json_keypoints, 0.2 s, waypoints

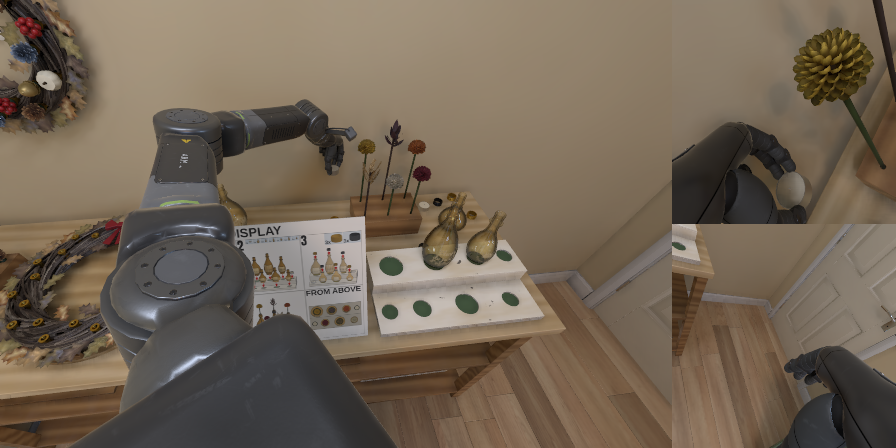R 301 -439 1085, 0 0 -100, 98 20 0, 96, tips 15 -12 123, 21 106 124, 4 106 125, -13 107 122, -28 104 102. L 482 659 983, 0 0 -100, -88 -48 0, 34, tips 15 -20 124, 24 -68 126, 7 -69 126, -10 -41 64, -22 -39 57. Base. Head 53 46. Camera 38 65 1482, 42 55 -72, 79 -61 0
{"right": {"points": [300.5, -438.6, 1204.6, 243.7, -450.5, 1084.7, 357.4, -427.4, 1084.6], "thumb": [15.1, -12.1, 123.1], "index": [21.1, 105.7, 124.2], "middle": [4.0, 106.3, 125.3], "ring": [-12.5, 106.7, 121.6], "little": [-28.1, 104.4, 102.2]}, "left": {"points": [481.7, 659.3, 1102.8, 458.1, 646.4, 982.8, 505.2, 672.4, 982.8], "thumb": [15.3, -19.9, 124.3], "index": [24.2, -68.3, 125.8], "middle": [6.6, -69.1, 125.6], "ring": [-9.9, -40.8, 63.6], "little": [-21.5, -39.2, 57.3]}, "base": [0.0, 0.0, 0.000], "head": [0.919, 0.797]}

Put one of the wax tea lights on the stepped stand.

{"right": {"points": [300.8, -438.8, 1204.7, 243.9, -450.6, 1084.7, 357.6, -427.5, 1084.6], "thumb": [14.9, -12.0, 123.1], "index": [21.1, 105.6, 124.3], "ring": [-12.6, 106.7, 121.6], "little": [-28.2, 104.3, 102.2]}, "left": {"points": [481.1, 657.9, 1161.6, 463.9, 648.4, 1041.7, 497.5, 666.9, 1041.6], "thumb": [15.3, -22.4, 123.8], "index": [24.0, -66.4, 125.5], "middle": [6.2, -67.5, 124.8], "ring": [-9.9, -40.8, 64.5], "little": [-21.2, -39.2, 57.3]}, "base": [0.0, 0.1, 0.000]}
